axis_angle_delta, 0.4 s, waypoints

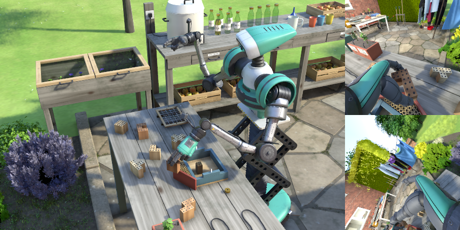R 383 -357 498, 40 91 10, 91 -38 -15, 96, tips 15 -12 123, 24 105 124, 6 106 125, -10 40 66, -21 39 59. L 586 238 152, 36 -36 -86, -70 -71 0, 84, tips 15 4 124, 24 -95 125, 6 -96 125, -10 -43 56, -22 -42 51. Base. Camera 997 1614 1263, -24 -82 -52, -95 30 -4

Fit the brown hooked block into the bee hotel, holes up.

right position: 0.0 0.0 0.0; thumb: 0.0 0.0 0.0; index: -0.1 0.0 0.0; middle: 0.0 0.0 0.0; ring: 0.0 0.0 0.0; little: 0.0 0.0 0.0
left position: -7.8 -2.0 0.7; rotation: -0.01 0.01 -1.00 27.0; gripper: 7.0; thumb: 0.0 -1.5 0.2; index: -0.1 0.8 0.1; middle: 0.0 0.7 0.0; ring: 0.0 0.0 0.0; little: 0.0 0.0 0.0
base: 0.0 0.0 0.0
